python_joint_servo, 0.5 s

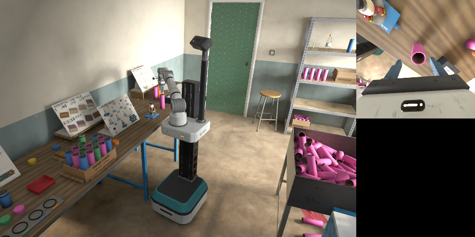R joints 133 63 40 0 78 -97, -449 -539 226, 1 0 -100, -60 -80 -1, 76. Torso joints 590. Base. Camera 1540 912 1057, -77 -47 -43, -53 85 1
arm.servo_j([2.327, 1.091, 0.694, 0.002, 1.362, -1.686])
arm.gripper.move(0.076)
torso.move(0.590)
base.move(0.000, 0.000, 0.000)

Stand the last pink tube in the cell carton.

arm.servo_j([2.337, 1.167, 0.578, 0.000, 1.396, -1.695])
